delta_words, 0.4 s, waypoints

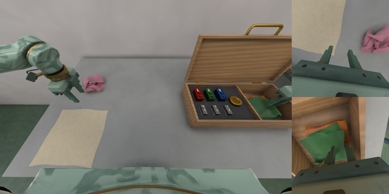R 668 439 269, 0 100 0, 100 0 1, 30. L -318 370 274, 0 100 0, 2 0 100, 48. Base. Head 0 54. Camera 491, 0 81 58, 100 0 0

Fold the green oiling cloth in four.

R left 6 up 34 tipaway 1 ccw 4 open 3 L right 0 E499500
